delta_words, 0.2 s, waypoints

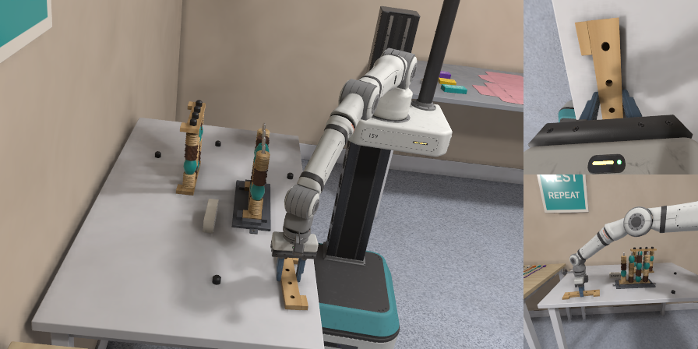R 181 902 1197, 0 100 0, -100 0 -7, 40. Base. Camera 916, 6 46 89, 99 -12 0

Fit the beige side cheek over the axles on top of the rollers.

R up 2 tipaway 0 close 10
